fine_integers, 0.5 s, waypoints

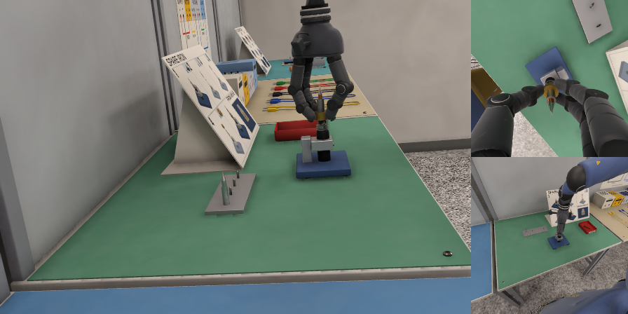R 533 -16 128, 0 0 -100, 92 -40 0, 16, tips 0 -20 176, 15 17 178, -15 19 178. Base. Camera 353 1046 337, 33 -91 -26, -95 -31 -11
53303,-1595,12764,-26253,-17206,58,1609,0,-2030,17575,1517,1719,17796,-1517,1939,17783,0,0,0

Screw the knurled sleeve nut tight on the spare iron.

53527,-1463,12736,-31326,-2856,104,49,0,263,16576,1517,-38,17081,-1517,77,17073,-2,2,4
